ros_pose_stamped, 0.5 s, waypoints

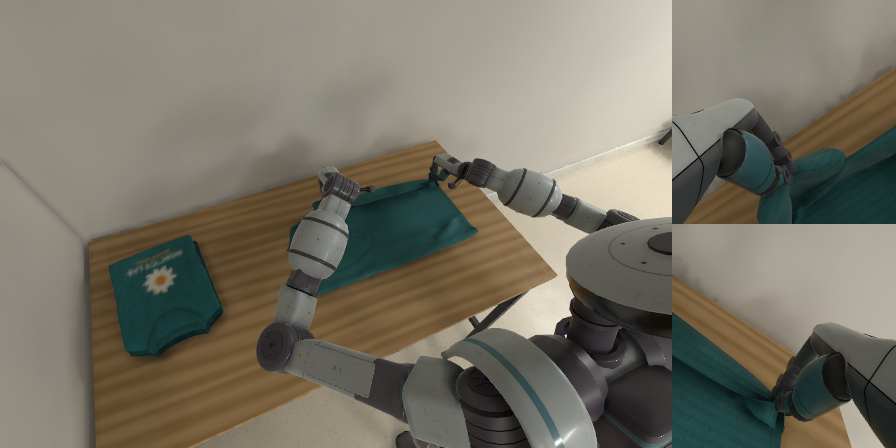R 848 -295 53, 30 0 -96, 96 1 30, 0, tips 20 49 154, 30 61 154, 6 62 154. L 841 176 151, 19 -1 -98, -98 7 -19, 0, tips 19 -53 153, 31 -61 154, 6 -64 154. Base. Camera 99 501 1080, 53 -26 -81, -40 -92 3
right_pose: {position: {x: 0.8481, y: -0.2947, z: 0.0533}, orientation: {x: 0.696, y: 0.702, z: 0.105, w: 0.107}}
right_gripper: {position: 0.0000}
right_thumb: {thumb_x: 0.0198, thumb_y: 0.0492, thumb_z: 0.1536}
right_index: {index_x: 0.0300, index_y: 0.0610, index_z: 0.1544}
right_middle: {middle_x: 0.0062, middle_y: 0.0621, middle_z: 0.1541}
left_pose: {position: {x: 0.8413, y: 0.1757, z: 0.1506}, orientation: {x: -0.680, y: 0.727, z: -0.070, w: 0.067}}
left_gripper: {position: 0.0000}
left_thumb: {thumb_x: 0.0193, thumb_y: -0.0527, thumb_z: 0.1528}
left_index: {index_x: 0.0307, index_y: -0.0609, index_z: 0.1542}
left_middle: {middle_x: 0.0057, middle_y: -0.0642, middle_z: 0.1544}
base: {forward: 0.0000, left: 0.0000, turn_left: 0.000}

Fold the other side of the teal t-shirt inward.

right_pose: {position: {x: 0.8484, y: -0.2943, z: 0.0522}, orientation: {x: 0.696, y: 0.702, z: 0.104, w: 0.106}}
right_thumb: {thumb_x: 0.0253, thumb_y: 0.0852, thumb_z: 0.1370}
right_index: {index_x: 0.0282, index_y: 0.0385, index_z: 0.1435}
right_middle: {middle_x: 0.0069, middle_y: 0.0520, middle_z: 0.1488}
left_pose: {position: {x: 0.8424, y: 0.1754, z: 0.1495}, orientation: {x: -0.679, y: 0.728, z: -0.067, w: 0.065}}
left_thumb: {thumb_x: 0.0256, thumb_y: -0.0861, thumb_z: 0.1368}
left_index: {index_x: 0.0281, index_y: -0.0395, index_z: 0.1434}
left_middle: {middle_x: 0.0067, middle_y: -0.0531, middle_z: 0.1482}
base: {forward: -0.0002, left: -0.0001, turn_left: -0.001}
